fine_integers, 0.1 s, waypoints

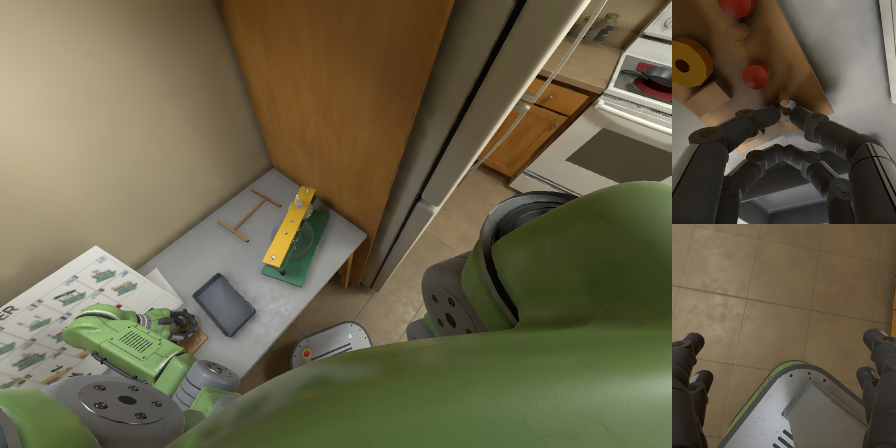R -172 -260 566, -40 -25 -88, -64 76 8, 126, tips 18 -74 147, 18 74 147, -18 74 147, -18 -74 147. L 320 396 879, 0 -23 -97, 100 1 0, 7, tips 18 12 147, 18 -11 147, -18 -5 146, -18 5 146. Base. Head -20 60. Camera 92 -23 1661, 47 -17 -87, -34 -94 0
-17229,-25990,56590,9390,-24839,1271,12610,1842,-7385,14667,1842,7368,14672,-1842,7368,14672,-1842,-7367,14672,31995,39572,87854,20868,21039,-2483,676,1846,1174,14703,1842,-1102,14714,-1842,-532,14641,-1842,549,14611,0,0,0,-3483,10482

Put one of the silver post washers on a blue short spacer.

-17167,-25954,56619,9374,-24925,1313,12610,1842,-7381,14668,1842,7362,14675,-1842,7362,14674,-1842,-7362,14675,31919,39604,90020,20863,21009,-2547,0,1855,426,14386,1842,-62,14251,-1842,270,14238,-1842,-202,14257,21,-29,3,-3411,10420
